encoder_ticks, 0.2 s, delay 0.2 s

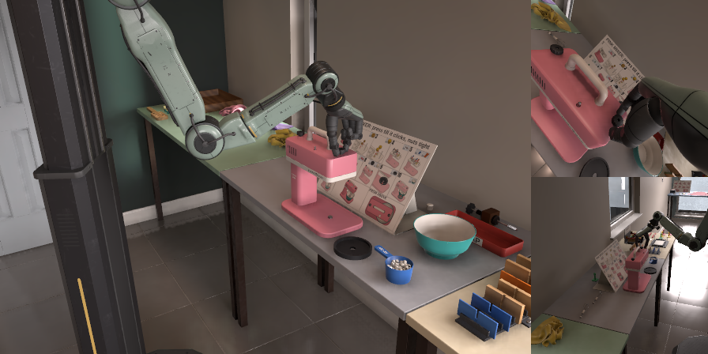R joints -9 15 105 22 -90 -34, 598 170 1071, 1 -1 -100, 67 74 -1, 16, tips 19 32 148, 20 81 150, 8 52 87, -13 48 79. Torso joints 833. Base. Camera 405 -1178 1549, -2 92 -39, 100 1 -3
1950,2214,3248,2296,1026,1663,16,19,32,148,20,81,150,8,52,87,-13,48,79,833,0,0,2048

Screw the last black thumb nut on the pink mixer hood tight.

1990,2328,3071,2473,864,1275,7,20,40,146,21,72,148,7,52,88,-13,48,78,833,0,0,2048
